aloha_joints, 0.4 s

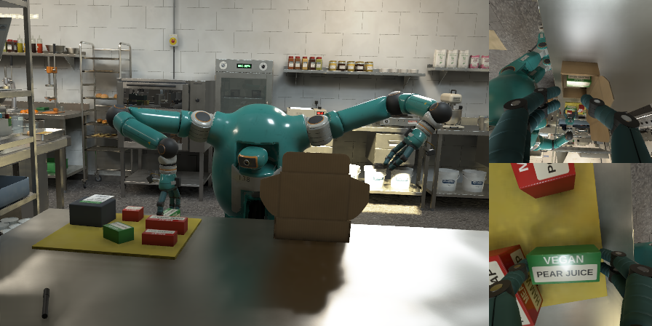R joints 75 92 -71 132 86 -74 -108, 348 -301 41, 0 0 -100, -98 20 0, 100, tips 0 -68 145, 12 49 146, -12 49 146. L joints 82 121 -74 91 -31 92 -10, 328 469 247, 0 -62 -78, 100 0 -1, 30, tips 0 24 146, 12 -23 147, -12 -23 147. Torso joints 450. Base. Camera 1957 77 530, -98 -7 -18, -7 100 3
[1.432, 2.109, -1.293, 1.586, -0.533, 1.614, -0.171, 0.24, 0.000, 0.024, 0.146, 0.012, -0.023, 0.147, -0.012, -0.023, 0.147, 1.317, 1.599, -1.231, 2.309, 1.506, -1.288, -1.888, 0.79, 0.000, -0.068, 0.145, 0.012, 0.049, 0.146, -0.012, 0.049, 0.146, 0.450, 0.000, 0.000, 0.000]

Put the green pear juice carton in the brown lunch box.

[1.432, 2.110, -1.294, 1.586, -0.532, 1.614, -0.173, 0.24, 0.000, 0.025, 0.145, 0.012, -0.023, 0.147, -0.012, -0.023, 0.147, 1.351, 1.623, -1.202, 2.317, 1.563, -1.322, -1.900, 0.63, 0.000, -0.051, 0.146, 0.012, 0.042, 0.146, -0.012, 0.042, 0.146, 0.451, 0.000, 0.000, 0.000]
